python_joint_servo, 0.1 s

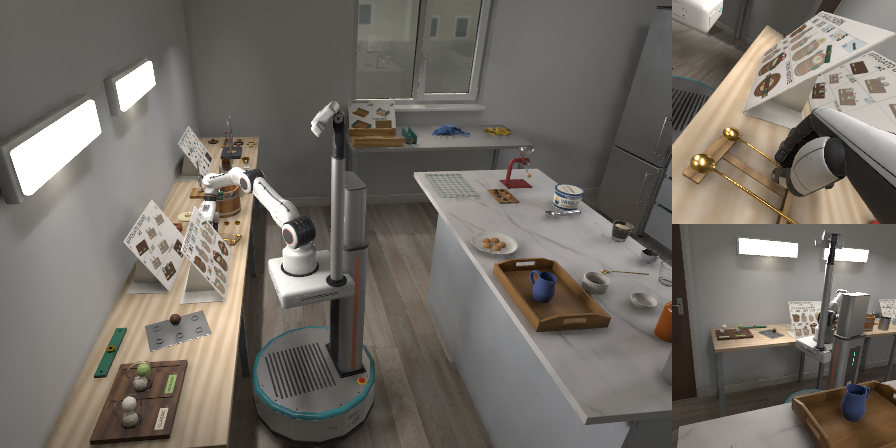R joints 65 62 52 -116 -112 87, 394 -522 23, -6 4 -100, 51 86 0, 11, tips 21 50 177, 30 82 178, 7 84 179, -16 62 160, -25 46 102. Torso joints 472. Base. Camera 484 1684 1242, -29 -83 -47, -95 32 1
arm.servo_j([1.143, 1.081, 0.911, -2.020, -1.958, 1.525])
arm.gripper.move(0.011)
arm.move_thumb(0.021, 0.050, 0.177)
arm.move_index(0.030, 0.082, 0.178)
arm.move_middle(0.007, 0.084, 0.179)
arm.move_ring(-0.016, 0.062, 0.160)
arm.move_little(-0.025, 0.046, 0.102)
torso.move(0.472)
base.move(0.000, 0.000, 0.000)

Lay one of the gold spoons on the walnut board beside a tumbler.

arm.servo_j([1.142, 1.081, 0.911, -2.020, -1.959, 1.527])
arm.move_middle(0.006, 0.084, 0.179)
arm.move_little(-0.025, 0.046, 0.103)
